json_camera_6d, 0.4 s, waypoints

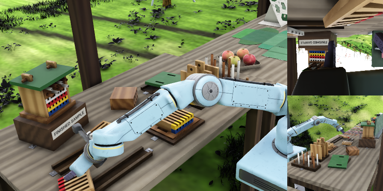R -194 210 1092, -49 41 76, -53 56 -64, 71. Base. Camera 771, -8 -88 -47
{"arm": {"position": [-0.194, 0.210, 1.092], "rotation": [0.692, 0.720, 0.057, -0.527, 0.557, -0.642], "gripper": 0.071}, "base": [0.000, 0.000, 0.000]}

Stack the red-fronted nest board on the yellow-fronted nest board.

{"arm": {"position": [-0.204, 0.234, 1.087], "rotation": [0.721, 0.678, 0.141, -0.428, 0.597, -0.679], "gripper": 0.071}, "base": [0.000, -0.001, 0.000]}
